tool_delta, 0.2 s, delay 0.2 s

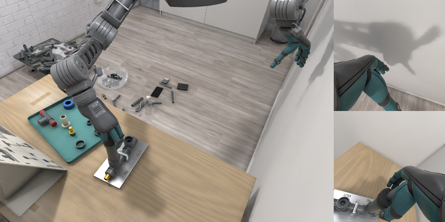R -151 572 443, -1 100 0, 75 1 -66, 59, tips 15 10 125, 23 84 125, 6 84 125, -10 40 66. L 449 450 695, -6 100 1, -97 -6 -23, 96, tips 15 12 123, 21 -106 124, 4 -106 125, -13 -107 122. Base. Camera 766, 3 71 70, 100 -5 0

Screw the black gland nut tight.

R501500498499500436479t500511500i500488500m500488500r500501499 L500500500 B500500500
